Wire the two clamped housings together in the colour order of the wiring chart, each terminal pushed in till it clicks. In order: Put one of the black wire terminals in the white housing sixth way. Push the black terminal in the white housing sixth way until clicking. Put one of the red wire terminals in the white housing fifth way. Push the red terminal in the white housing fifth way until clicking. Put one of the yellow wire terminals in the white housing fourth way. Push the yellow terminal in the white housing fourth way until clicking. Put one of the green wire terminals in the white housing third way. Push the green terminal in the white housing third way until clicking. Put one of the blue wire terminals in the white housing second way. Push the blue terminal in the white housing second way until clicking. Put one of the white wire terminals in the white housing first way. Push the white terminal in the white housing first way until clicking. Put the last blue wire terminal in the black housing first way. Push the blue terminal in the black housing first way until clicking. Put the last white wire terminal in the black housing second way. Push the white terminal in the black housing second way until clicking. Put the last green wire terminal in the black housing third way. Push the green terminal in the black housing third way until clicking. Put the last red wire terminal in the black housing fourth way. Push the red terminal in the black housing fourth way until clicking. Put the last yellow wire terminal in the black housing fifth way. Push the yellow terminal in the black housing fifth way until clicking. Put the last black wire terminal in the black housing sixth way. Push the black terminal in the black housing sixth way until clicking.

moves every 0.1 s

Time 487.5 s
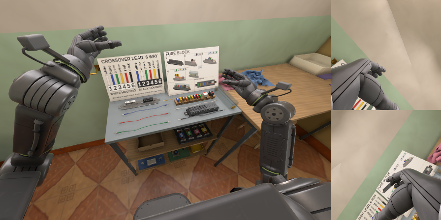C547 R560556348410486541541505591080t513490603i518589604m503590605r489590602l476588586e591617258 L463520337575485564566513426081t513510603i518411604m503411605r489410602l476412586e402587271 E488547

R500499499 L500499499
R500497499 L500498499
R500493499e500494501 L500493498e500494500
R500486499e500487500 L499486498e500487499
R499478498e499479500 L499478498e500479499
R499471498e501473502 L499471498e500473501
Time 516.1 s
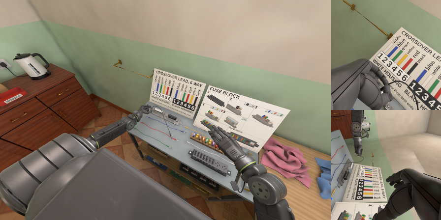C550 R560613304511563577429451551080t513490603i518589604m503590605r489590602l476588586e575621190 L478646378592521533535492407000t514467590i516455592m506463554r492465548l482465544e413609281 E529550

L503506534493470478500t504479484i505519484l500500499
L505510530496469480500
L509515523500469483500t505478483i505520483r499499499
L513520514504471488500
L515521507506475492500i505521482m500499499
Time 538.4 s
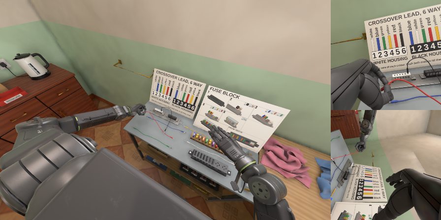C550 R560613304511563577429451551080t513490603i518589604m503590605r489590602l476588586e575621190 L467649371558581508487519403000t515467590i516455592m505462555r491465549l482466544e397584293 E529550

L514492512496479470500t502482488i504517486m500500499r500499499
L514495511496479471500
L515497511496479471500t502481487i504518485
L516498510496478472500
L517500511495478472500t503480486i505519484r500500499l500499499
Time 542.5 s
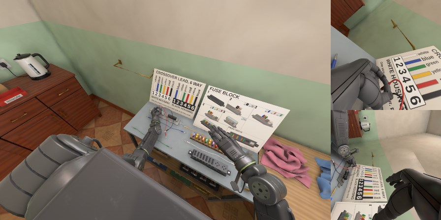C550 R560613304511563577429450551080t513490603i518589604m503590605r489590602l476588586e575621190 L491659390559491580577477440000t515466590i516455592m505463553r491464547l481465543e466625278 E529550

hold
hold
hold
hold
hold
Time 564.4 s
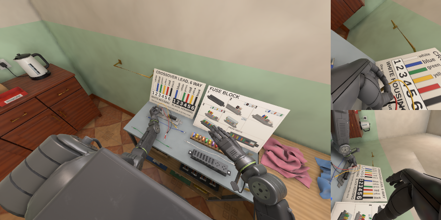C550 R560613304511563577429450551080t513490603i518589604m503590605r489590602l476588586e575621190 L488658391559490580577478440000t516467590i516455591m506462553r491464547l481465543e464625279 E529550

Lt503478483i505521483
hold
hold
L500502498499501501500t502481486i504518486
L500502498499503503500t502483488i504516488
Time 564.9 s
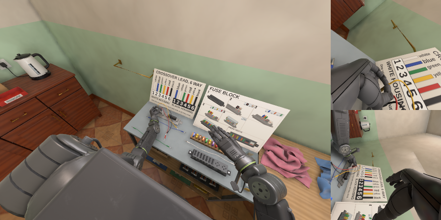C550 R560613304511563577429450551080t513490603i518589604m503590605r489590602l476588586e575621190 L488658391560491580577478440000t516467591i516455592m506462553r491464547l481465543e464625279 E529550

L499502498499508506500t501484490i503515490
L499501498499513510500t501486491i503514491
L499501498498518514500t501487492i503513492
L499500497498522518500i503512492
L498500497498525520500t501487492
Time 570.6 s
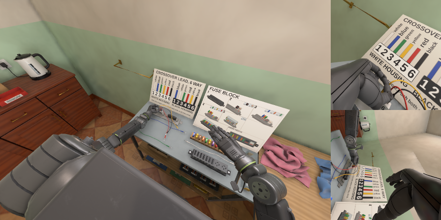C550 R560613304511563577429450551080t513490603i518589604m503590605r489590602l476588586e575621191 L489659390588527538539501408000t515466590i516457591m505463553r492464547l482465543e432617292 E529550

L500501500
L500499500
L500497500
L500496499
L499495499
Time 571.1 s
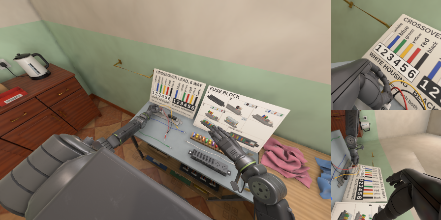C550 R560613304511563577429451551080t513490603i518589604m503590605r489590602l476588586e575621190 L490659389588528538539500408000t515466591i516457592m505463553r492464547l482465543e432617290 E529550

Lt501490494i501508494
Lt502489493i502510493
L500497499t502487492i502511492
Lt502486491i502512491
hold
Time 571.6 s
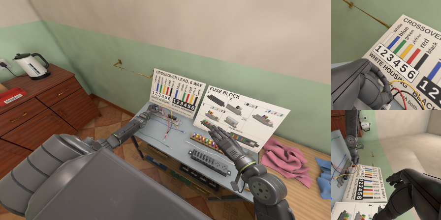C550 R560613304511563577429451551080t513490603i518589604m503590605r489590602l476588586e575621190 L489658389588528538539500408000t514466591i516457592m505463553r492464547l482465543e431617289 E529550

hold
Lt502488493i502510493r500500501l500500501
Lt501495496i501503496m500500502r500502502l501501503
Lt500504499i499494499m500501505r500501504l501502506
Lt500507500i499491500m500502507r500501505l500501504
Lt501508500i499490501m500500508r500501504
Li499495501r500500502l500500501
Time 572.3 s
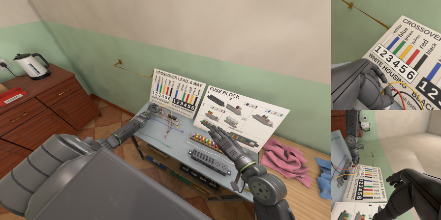C550 R560613304511563577429450551080t513490603i518589604m503590605r489590602l476588586e575621190 L489658389588528538539500408004t515473590i515448592m505464561r492466553l482467548e431617290 E529550

Lt500502500m500500502r500500502l500500501
Lm500500501r500500502
L498499498500501500500l500500501
L493497496500503500500
L486494494500505501500r500500501l501500501
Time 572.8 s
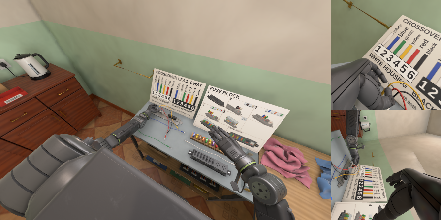C550 R560613304511563577429450551080t513490603i518589604m503590605r489590602l476588586e575621190 L488657388589528536538500407006t514474590i515447592m505464563r492466555l482467549e430616290 E529550

L479489494499508503500
L474483492499512506500
L469476491498517511500
L466473487499518518500
L465475482501518524500
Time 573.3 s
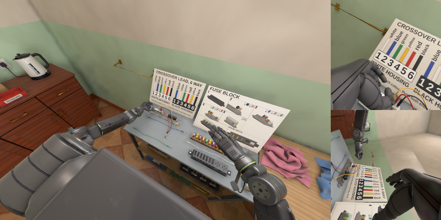C550 R560613304511563577429450551080t513490603i518589604m503590605r489590602l476588586e575621190 L478650385589540520520503402006t514474590i515447592m505464563r492466555l482467550e413602296 E529550

L468480477504517529500
L471484475507515531500
L474487474510514532500
L476490473511513532500
L478492473512513532500
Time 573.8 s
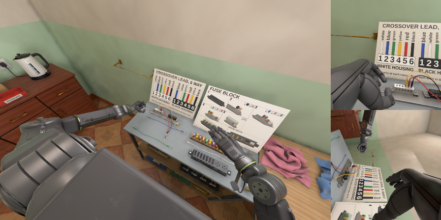C550 R560613304511563577429450551080t513490603i518589604m503590605r489590602l476588586e575621190 L466646375568573511497517401006t514474590i515447592m505464563r492466555l482467550e398584295 E529550

L478494472512512532500
L478496472512512532500
L478498471513511532500
L478502470513511532500
L477506469513511532500
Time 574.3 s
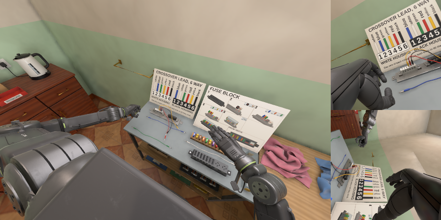C550 R560613304511563577429451551080t513490603i518589604m503590605r489590602l476588586e575621190 L456646364533593517473526407006t514474590i515447592m505464563r492466555l482467550e391578287 E529550

L474514468512511531500
L472524467512510530500e493505472
L473532468510509527500e497514470
L476534471509507522500e500519470
L482528477506505516500e502517476
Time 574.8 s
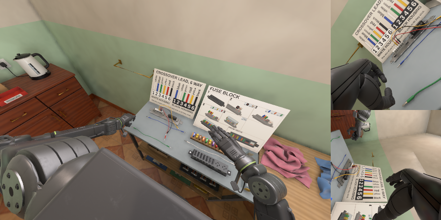C550 R560613304511563577429451551080t513490603i518589604m503590605r489590602l476588586e575621190 L445657353500596529452525416006t514474590i515447592m505464563r492466555l482467550e389580276 E529550

Le502511485
L496508493
hold
L500500499
hold
L501501499499500500500
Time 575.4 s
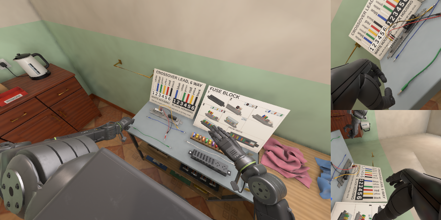C550 R560613304511563577429451551080t513490603i518589604m503590605r489590602l476588586e575621190 L442660350495595530449524417006t514474590i515447592m505464563r492466555l482467550e390583272 E529550

L506509502490500498500t500497499i500503499m500500499
L511518505481499497500t500499500i500501500m500499500
L511525507476499496500t501497498i501504498m500500499
L508526508476498497500t500501500i500499500m500500501
L503523506483498498500i500499500
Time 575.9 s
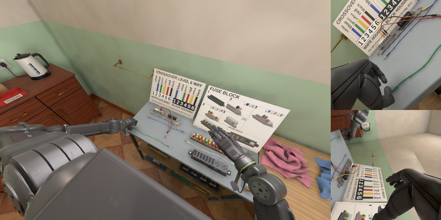C550 R560613304511563577429451551080t513490603i518589604m503590605r489590602l476588586e575621190 L446668351499600509450507414002t515472589i515450591m505464562r492466555l482467550e392579288 E529550

L500518503
L500514500
L501511498
L501508499499500500500
L501504499
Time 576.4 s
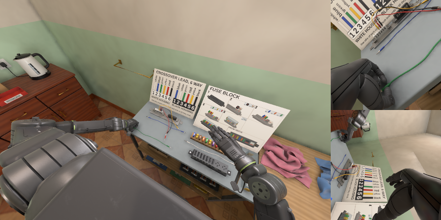C550 R560613304511563577429451551080t513490603i518589604m503590605r489590602l476588586e575621190 L447674352500600500451500413005t515473590i515448591m505464563r492466555l482467550e395581292 E529550

hold
hold
Li500500501
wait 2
L500501499
hold
Li499500501
L500501498
hold
Li499499501
hold
Lt500498501i500502501
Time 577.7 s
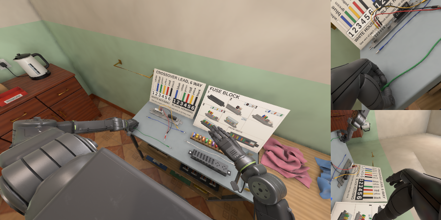C550 R560613304511563577429451551080t513490603i518589604m503590605r489590602l476588586e575621190 L446675352500600500451500413005t515473590i515449591m505464563r492466555l482467550e395581293 E529550

Lt500495501i500504501
L500500498i501505500
Lt500496500i501505501
Lt500497500i500505500
L500500499t500501499i499500500
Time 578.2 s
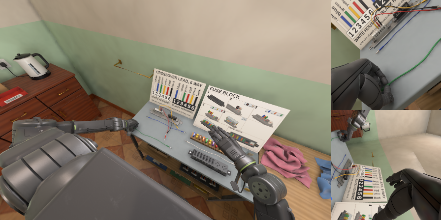C550 R560613304511563577429451551080t513490603i518589604m503590605r489590602l476588586e575621190 L447675352500600500451500413000t514469591i516455592m505464563r492466555l482467550e395581293 E529550

Lt500499498i500502498m500500498r500500499
Lt501497497m500500497r500500497l500500498
Lt501496498i501503499
Lm500500497
L500499499m500500497r500500498l500500498
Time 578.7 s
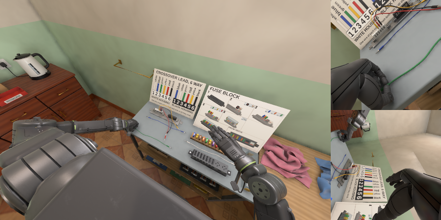C550 R560613304511563577429451551080t513490603i518589604m503590605r489590602l476588586e575621190 L446675352500600500451500413000t515468590i516455591m505463559r492466553l482467548e395581293 E529550

L500496499t500496499i500504498
L500492499t500495498i500505497
L501488499i501506497
L501485499t501494497
L501483499t501493497i501507496
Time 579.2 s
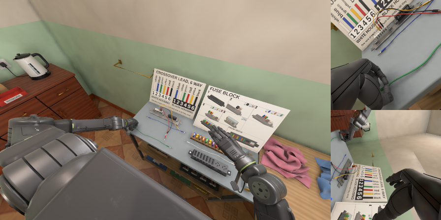C550 R560613304511563577429451551080t513490603i518589604m503590605r489590602l476588586e575621190 L446671352500600500451500413000t515468590i516455591m506463557r492466551l482467546e395579293 E529550

L501480500500500498500i501508495
L504474504500500490500t501492496
L507468510499499481500t501491496i502509495
L512463515498498473500i502510494
L515461519497496468500t501490495i502510493r500499499
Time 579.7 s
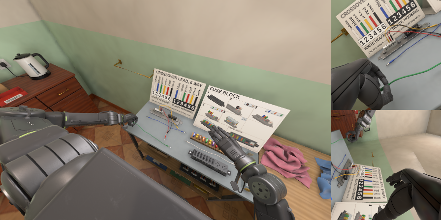C550 R560613304511563577429451551080t513490603i518589604m503590605r489590602l476588586e575621190 L450660355520598499453508412000t514468590i516455592m506464557r492466551l482467546e393570295 E529550

L516464521497493466500
L517469522497489466500t502489494i502511492m500500499l500499499
L518477521496485467500
L519483521495482468500t502488493i502512491
L519488521495480469500
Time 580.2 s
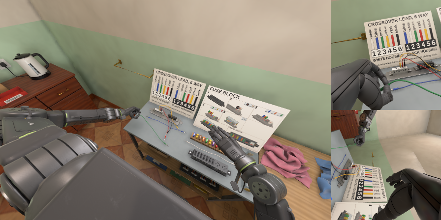C550 R560613304511563577429451551080t513490603i518589604m503590605r489590602l476588586e575621190 L458649364561579501477520405000t514468590i516455591m506464557r492465550l482466545e393571296 E529550

L519491521494479470500t503486492i503513490m500499499r499500499
L519494520494477471500
L520496520494477472500i503514489l500500499
L520498519493476472500t503485491i504515489
L521499518493476473500t503484490m500500499
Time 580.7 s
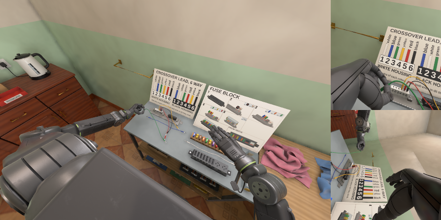C550 R560613304511563577429451551080t513490603i518589604m503590605r489590602l476588586e575621190 L466646374584550519514513402000t515468590i516456591m506463556r491465549l482466545e398589289 E529550

L521500518493475473500i504516488r500499499
L522501518493475473500t503483489i504516487
L522502518493474473500
L522503518494474474500t503482488i504517486
L523506517495474474500
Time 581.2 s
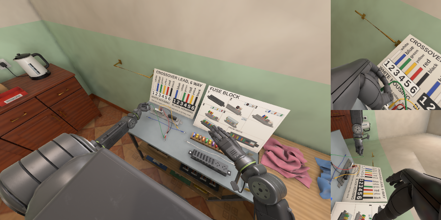C550 R560613304511563577429451551080t513490603i518589604m503590605r489590602l476588586e575621190 L475645383587520545547493412000t515468590i516456591m506463555r491464549l482466544e419615277 E529550

L523508517496474475500t503481487i504518485m500500499r500500499l500499499
L524514516499473477500
L524518514501473480500t503480486i504519484
L522522510503476486500
L518521506505480491500t504479485i505520483m500500499
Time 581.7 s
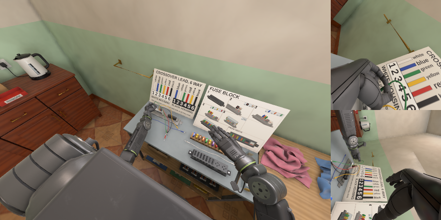C550 R560613304511563577429450551080t513490603i518589604m503590605r489590602l476588586e575621190 L482651390569497572570477432000t515467590i516456591m506463554r491464548l481465543e453627273 E529550

L513519503505485495500
L508515502505489497500
L505509501503493499500
hold
hold
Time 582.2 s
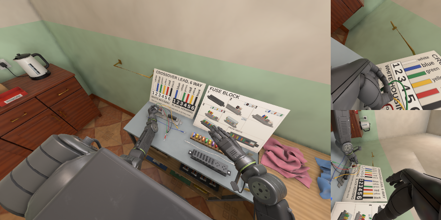C550 R560613304511563577429450551080t513490603i518589604m503590605r489590602l476588586e575621190 L485655391559491580577478440000t515467590i516456591m506463553r491464548l481465543e463626277 E529550

hold
hold
hold
hold
L498500500
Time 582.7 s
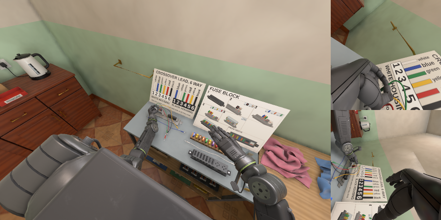C550 R560613304511563577429450551080t513490603i518589604m503590605r489590602l476588586e575621190 L485655391559491580577478440000t515467590i516456592m506463553r491464548l481465543e463626277 E529550

hold
hold
hold
hold
L501501501
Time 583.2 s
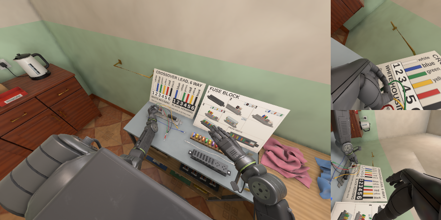C550 R560613304511563577429450551080t513490603i518589604m503590605r489590602l476588586e575621190 L485656392559491580577478440000t515467590i516456592m506463553r491464548l481465543e463626277 E529550

L503503502
L503505502
L502505501i505520481r500499499l500500499
L501504500
L500504499t504478484i505521483
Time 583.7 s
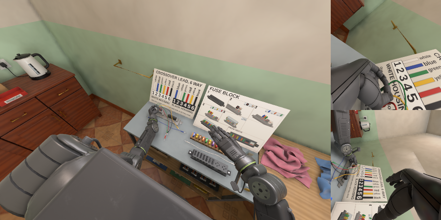C550 R560613304511563577429450551080t513490603i518589604m503590605r489590602l476588586e575621190 L486657392559491580577478440000t515467590i516456592m506463553r491464547l481465543e463625279 E529550

L500504499
L500504499
hold
Lt504477483i505521481l501500500
hold
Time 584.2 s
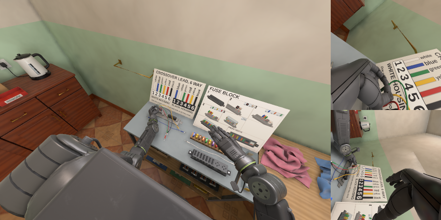C550 R560613304511563577429450551080t513490603i518589604m503590605r489590602l476588586e575621190 L486658393559491580577478440000t515467591i516456592m506463553r491464547l481465543e463625281 E529550

hold
hold
L500502499500501501500t503480486i505519485
L500502499499503502500t502482488i504517487
L499502498499508506500t502484490i503515489
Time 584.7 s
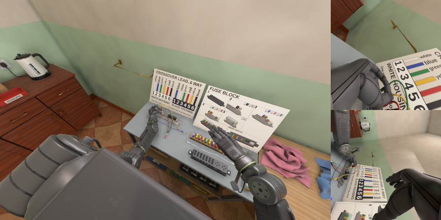C550 R560613304511563577429450551080t513490603i518589604m503590605r489590602l476588586e575621191 L486658393561492579576478439000t515467591i516456592m506463553r491464547l482465543e462625281 E529550

L499501498499513510500t501485491i503514490
L499501497498518514500t501486492i503513491
L499500497498522518500t501487492i503512491
L499500497498525520500i503512492
L498500496498527521500t501488493i503512492
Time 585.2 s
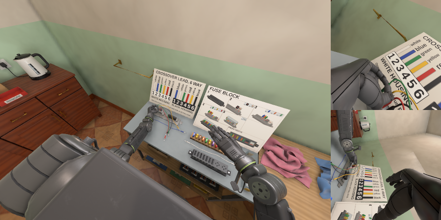C550 R560613304511563577429450551080t513490603i518589604m503590605r489590602l476588586e575621190 L487659392579508561561492422000t516468591i516456592m506463553r491464547l482465543e449624282 E529550

L498500496498527521500
L497500496497525520500i503511492
L497502497498518515500
L497503497
L499504497t500488493
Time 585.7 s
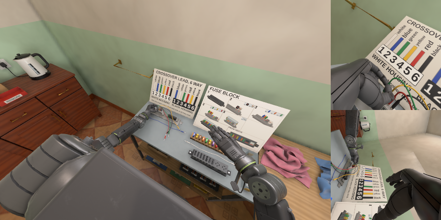C550 R560613304511563577429450551080t513490603i518589604m503590605r489590602l476588586e575621190 L487659391588526539540500408000t517468591i516456593m506463553r491464547l482465543e432616292 E529550

L500504497
hold
L499503498
hold
hold
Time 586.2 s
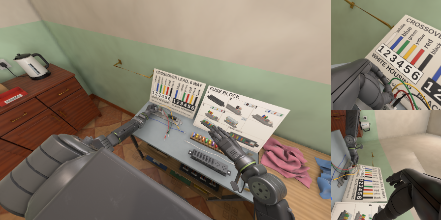C550 R560613304511563577429450551080t513490603i518589604m503590605r489590602l476588586e575621190 L487660390588527538539501408000t516468591i516455593m506463553r491464547l482465543e431615293 E529550

L499502498
hold
hold
L500501498t499491495i502509494
Lt499493496i502507495
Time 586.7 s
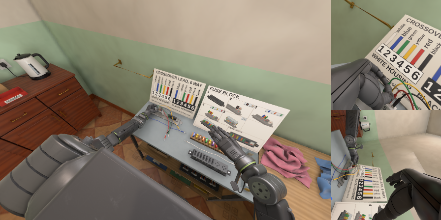C550 R560613304511563577429450551080t513490603i518589604m503590605r489590602l476588586e575621190 L487660390588527538539501408000t516468591i516455593m506463553r491464547l482465543e431615293 E529550

L501500498t498494497i501506496
Lt498495497i500505497m500500501r500501501l500500501
Lt498495497i499504498m500500502r500501502l500501502
Lt499496498i501504498m500500503r500501503
Lm500500503l501501502
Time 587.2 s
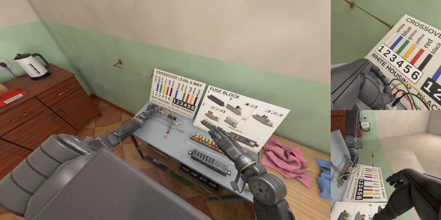C550 R560613304511563577429450551080t513490603i518589604m503590605r489590602l476588586e575621190 L487660390588527538539501408000t515469592i516455593m506463555r491465549l482466544e431615292 E529550

L500500499i501503498m500500503r500501502l501501502
L500499499m500501503r500501502l501501502
L500497499r500501502l500500502
L500495499t500497498m500500502r500500502l500500502
L500492499i500503499
